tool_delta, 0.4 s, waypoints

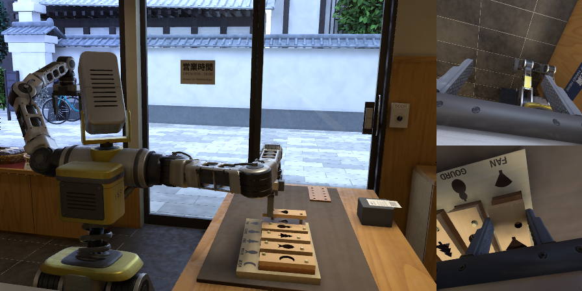R 192 477 1291, 1 100 0, 14 0 99, 51. L -650 183 1674, 0 100 0, 98 0 -19, 110. Base. Camera 1403, 0 19 98, 100 -2 0

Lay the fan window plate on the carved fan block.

R500500519500500500490 L500500500 B500500500
